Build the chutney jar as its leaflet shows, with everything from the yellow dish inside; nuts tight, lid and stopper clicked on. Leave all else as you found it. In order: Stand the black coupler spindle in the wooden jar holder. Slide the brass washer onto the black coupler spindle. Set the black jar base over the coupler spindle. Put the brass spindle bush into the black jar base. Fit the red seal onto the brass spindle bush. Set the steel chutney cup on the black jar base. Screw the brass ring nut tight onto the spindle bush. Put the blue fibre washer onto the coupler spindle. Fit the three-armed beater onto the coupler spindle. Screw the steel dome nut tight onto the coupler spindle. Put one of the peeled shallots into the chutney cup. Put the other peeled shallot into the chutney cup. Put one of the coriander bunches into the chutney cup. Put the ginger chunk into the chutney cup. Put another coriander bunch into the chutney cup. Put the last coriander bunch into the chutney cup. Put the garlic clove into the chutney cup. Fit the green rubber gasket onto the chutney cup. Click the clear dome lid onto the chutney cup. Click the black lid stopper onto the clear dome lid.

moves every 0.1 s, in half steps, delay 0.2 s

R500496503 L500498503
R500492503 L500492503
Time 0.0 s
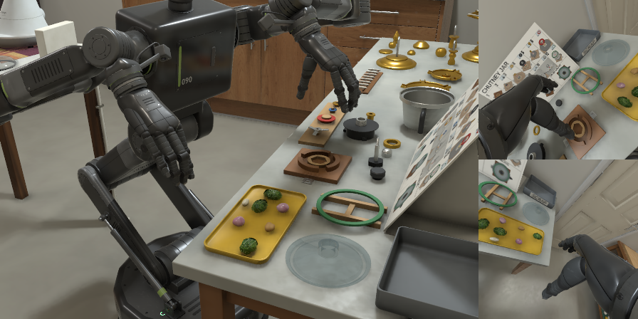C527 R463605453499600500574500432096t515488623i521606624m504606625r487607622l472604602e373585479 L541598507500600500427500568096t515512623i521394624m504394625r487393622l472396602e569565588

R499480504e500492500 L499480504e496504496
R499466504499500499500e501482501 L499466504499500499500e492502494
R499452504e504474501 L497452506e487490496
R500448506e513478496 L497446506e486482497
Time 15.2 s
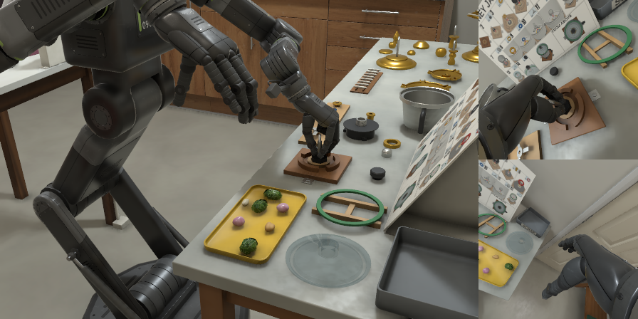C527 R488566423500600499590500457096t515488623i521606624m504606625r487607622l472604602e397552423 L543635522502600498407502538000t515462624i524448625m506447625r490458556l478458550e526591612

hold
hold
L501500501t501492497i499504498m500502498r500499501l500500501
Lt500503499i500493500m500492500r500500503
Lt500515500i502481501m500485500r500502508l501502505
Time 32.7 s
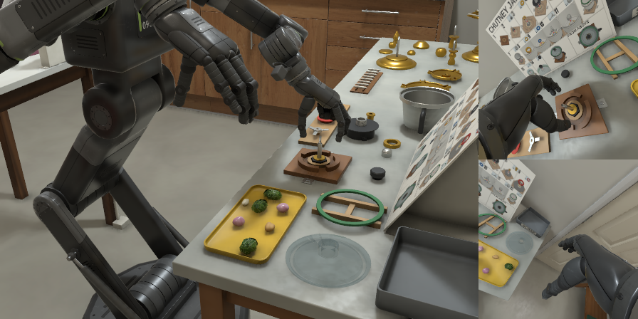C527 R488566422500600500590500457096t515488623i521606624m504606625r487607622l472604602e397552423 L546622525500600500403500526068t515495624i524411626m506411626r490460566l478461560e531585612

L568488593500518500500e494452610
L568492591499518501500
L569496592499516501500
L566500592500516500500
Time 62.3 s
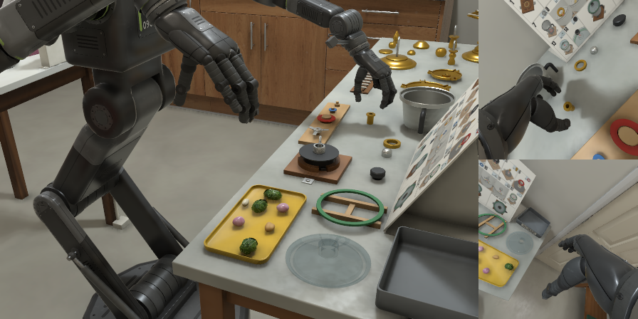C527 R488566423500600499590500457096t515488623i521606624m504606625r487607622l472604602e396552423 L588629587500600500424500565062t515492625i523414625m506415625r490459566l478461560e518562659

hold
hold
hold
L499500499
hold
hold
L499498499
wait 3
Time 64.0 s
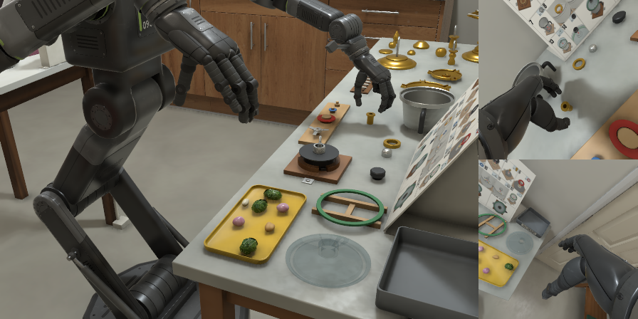C527 R488566423500600499590500457096t515488623i521606624m504606625r487607622l472604602e396552423 L588633586500600500424500565055t515489625i523419625m506419625r490459566l478461560e519564658

L500524500t500496500m500505500
L500508500t500496500i500504500m500505500
Lt500496500i500504500m500505500
Lt500495500i500504500m500505500
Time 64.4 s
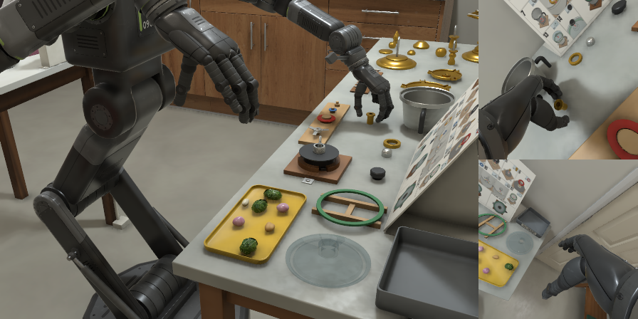C527 R488566423500600499590500457096t515488623i521606624m504606625r487607622l472604602e396552423 L588639586500600500424500565044t515484625i523425625m506425625r490459566l478461560e519566656

Lt500495500i500504500m500505500
Lt500495500i500504500m500505500
Lt500495500i500504500m500505500
Lt500495500i500504500m500505500
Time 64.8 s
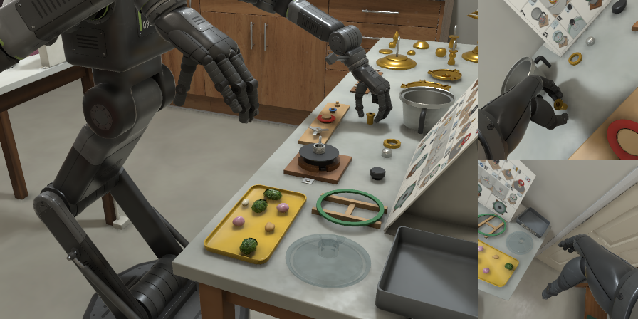C527 R488566423500600499590500457096t515488623i521606624m504606625r487607622l472604602e396552423 L588639586500600500424500565033t515478625i523430625m506432625r490459566l478461560e519566656

Lt500495500i500504500m500505500
Lt500495500i500504500m500505500
Lt500494500i500504500m500505500
Lt500495500i500504500m500505500
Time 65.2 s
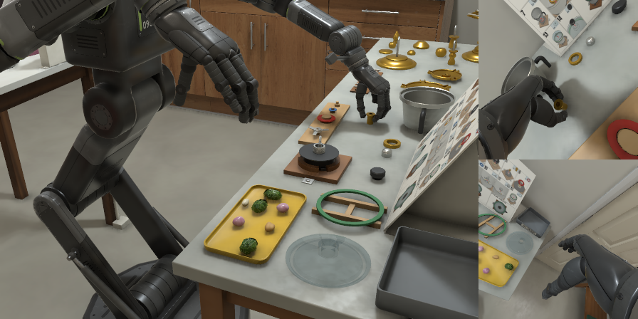C527 R488566423500600499590500457096t515488623i521606624m504606625r487607622l472604602e396552423 L588639586500600500424500565021t515473625i523435625m506438625r490459566l478461560e519566656

Lt500494500i500504500m500505500
Lt499500499i500504500m500500499
Li500504500m500499499
Lt500495499i500500499m500503499
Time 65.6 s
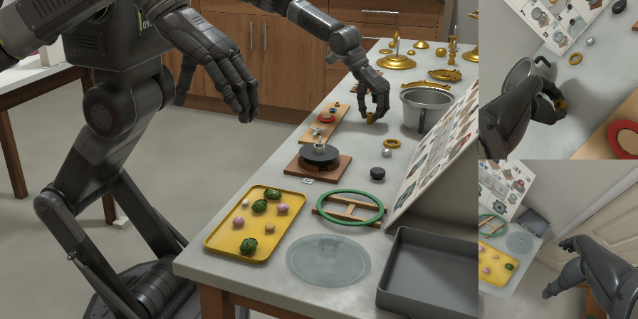C527 R488566423500600499590500457096t515488623i521606624m504606625r487607622l472604602e396552423 L588639586500600500424500565015t516469625i523439625m506441626r490459566l478461560e519566656

Lt501489498i500500499m500506499r500500499l501500498
Lr500500497
Lt501494499m500504499l501500497
Li499502500m499505498r500500497
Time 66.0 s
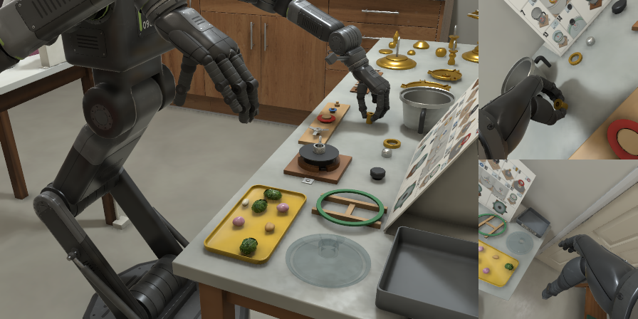C527 R488566423500600499590500457096t515488623i521606624m504606625r487607622l472604602e396552423 L588639586500600500424500565012t516467624i524439625m507440626r490460565l479461558e519566656

L500492500t500494499i499503500r500500497l500500498
L499482499t500493498m499506497l500499498
L490468487i500503499r500499497l500499498
L473456465l500499498
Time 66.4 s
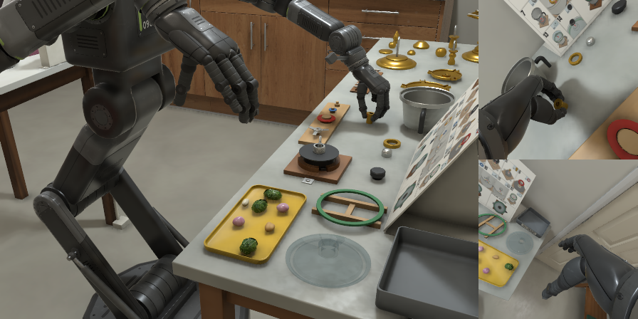C527 R488566423500600499590500457096t515488623i521606624m504606625r487607622l472604602e396552423 L588638586500600500424500565012t516467625i523439625m506441626r490460561l479461556e519566656

L456450439l500499498
L443450421r500499498
L438456412t500492498l500499499
L436458411t500491497i499503499m500506497l500499499
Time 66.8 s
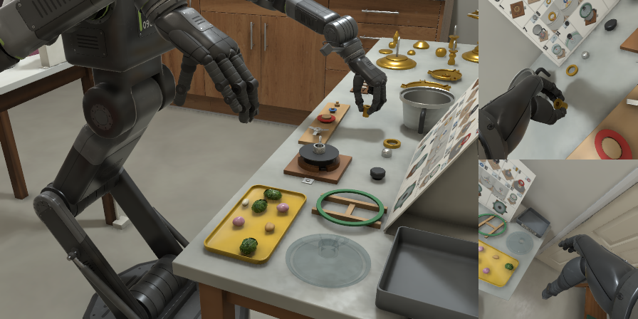C527 R488566423500600499590500457096t515488623i521606624m504606625r487607622l472604602e396552423 L580629575500600500424500565011t516467625i524440625m506441626r490459559l478459553e520565656

L436462411r499499498l500499498
L435464409e528520452
L434466408e531522443
L434468408500502500500e531524435
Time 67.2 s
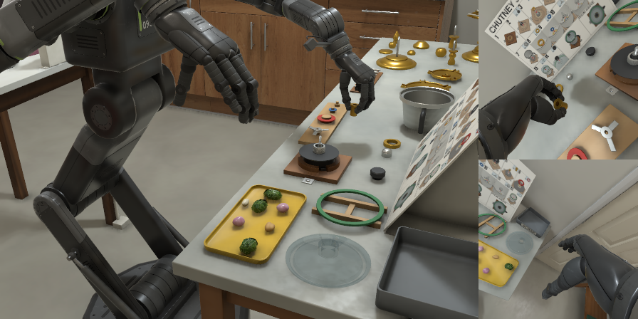C527 R488566423500600499590500457096t515488623i521606624m504606625r487607622l472604602e396552423 L567622557500600500424500565011t516467624i523440625m506442625r490457557l478458551e524569648

L435470409e530528425
L435472409e528526415
L434476408e527526408
L438480415
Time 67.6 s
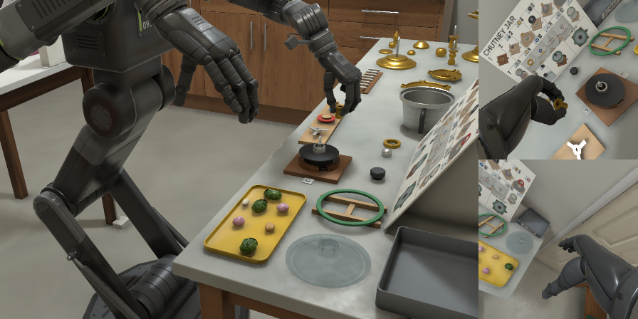C527 R488566423500600499590500457096t515488623i521606624m504606625r487607622l472604602e397552423 L554616538500600500425500566011t516467624i523440625m506442625r490457556l478458551e531574634

L448490431t499492498r500499499
L466502455
L483514477
L492518494
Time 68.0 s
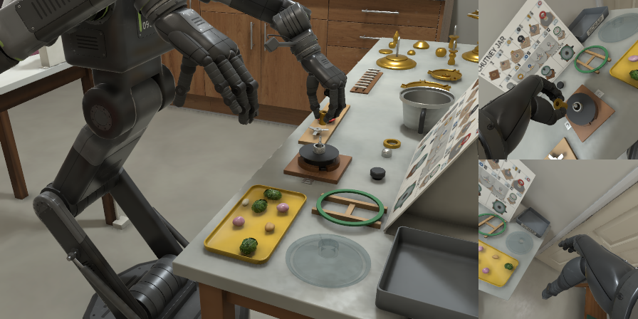C527 R488566422500600500590500457096t515488623i521606624m504606625r487607622l472604602e397552423 L543614523500600500425500566011t516467624i523440625m506442625r490457556l478458551e533579618

L499514501
L500506503
hold
hold
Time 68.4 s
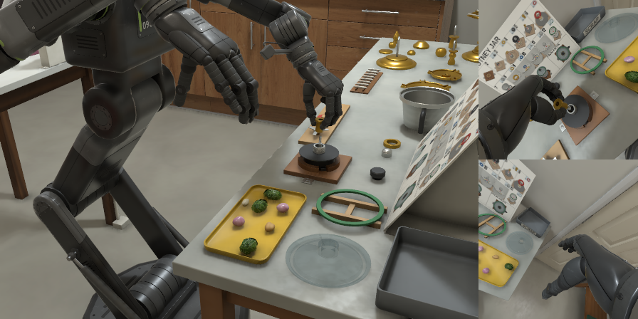C527 R488566423500600499590500457096t515488623i521606624m504606625r487607622l472604602e397552423 L543617522500600500425500566011t515467624i523440625m506442625r490457556l478458551e533580617

hold
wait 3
L501498504
hold
hold
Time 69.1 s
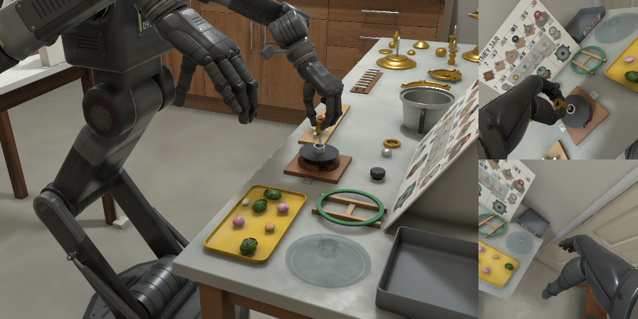C527 R488566423500600499590500457096t515488623i521606624m504606625r487607622l472604602e397552423 L543617522500600500425500566011t515467624i523440625m506442625r490457556l478458551e533580617

L499498504
hold
L500498503
hold
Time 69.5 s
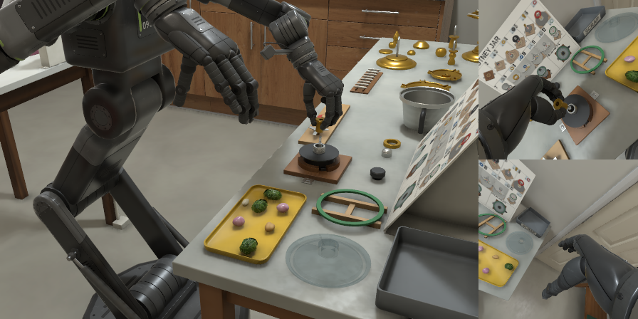C527 R488566423500600500590500457096t515488623i521606624m504606625r487607622l472604602e397552423 L543617523500600500425500566011t515467624i523440625m506442625r490457556l478458551e533580617

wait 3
L499500501503500494500
L496504499507500487500
L494514497506500486500
L496520499504500487500
L499526501
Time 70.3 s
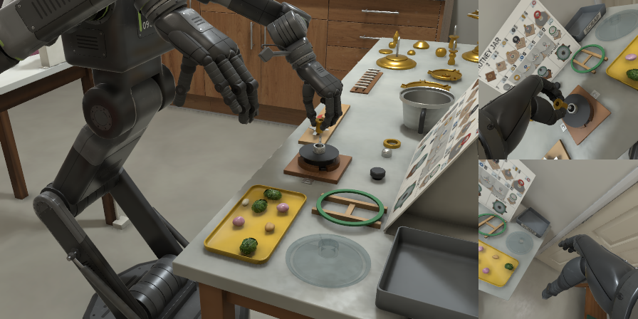C527 R488566423500600499590500457096t515488623i521606624m504606625r487607622l472604602e397552423 L542617522505600503425502566011t515467624i523440625m506442625r490457556l478458551e533581615

L500524503
L501518504
L500508503
L500506503
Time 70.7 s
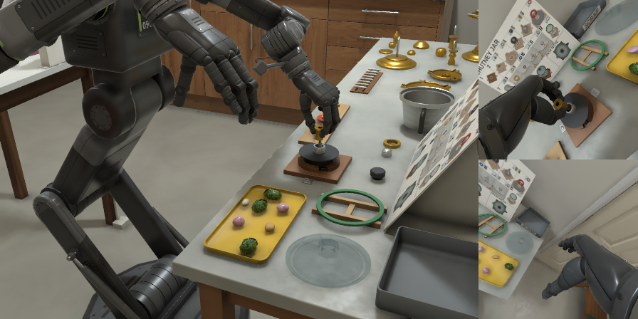C527 R488566423500600499590500457096t515488623i521606624m504606625r487607622l472604602e397552423 L542623522509599504425504566011t515467624i523440625m506442625r490457556l478458551e531584615

L499510501
L500512503
L500514503
L500518503
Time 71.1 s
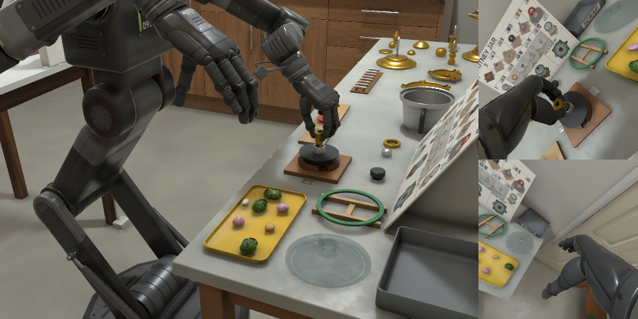C527 R488566423500600500590500457096t515488623i521606624m504606625r487607622l472604602e397552423 L542624522510599504425505566011t515467624i523440625m506442625r490457556l478458551e531584615

L500518503e499500499
Lt500493498m500504499
L501500501t500495499m500503499r500501501l501500501
Lr500501502l501501501
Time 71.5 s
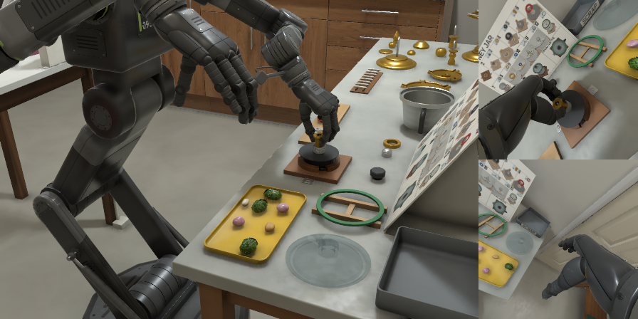C527 R488566423500600500590500457096t515488623i521606624m504606625r487607622l472604602e396552423 L542628522509599504425504566010t515467624i523440625m506443624r490457556l478458551e530585615

hold
L499498501t500494499l500501501
hold
hold
